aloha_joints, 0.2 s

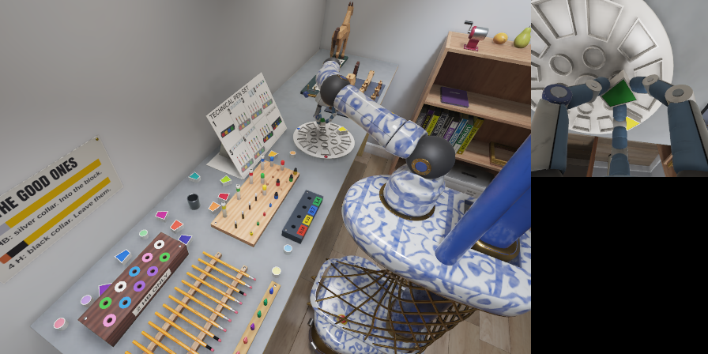R joints 17 80 -70 64 72 78 32, 474 -430 74, 0 1 -100, -32 -95 -1, 28, tips 0 -21 146, 19 11 146, -19 11 146. Torso joints 579. Base. Camera 178 704 822, 33 -63 -70, -88 -47 2
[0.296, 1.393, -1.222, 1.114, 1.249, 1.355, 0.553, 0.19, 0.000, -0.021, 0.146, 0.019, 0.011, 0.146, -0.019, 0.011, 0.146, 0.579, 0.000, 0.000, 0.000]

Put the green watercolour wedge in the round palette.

[0.443, 1.454, -1.221, 0.866, 1.255, 1.388, 0.881, 0.09, 0.000, -0.016, 0.144, 0.012, 0.007, 0.143, -0.012, 0.007, 0.143, 0.579, 0.000, 0.000, 0.000]
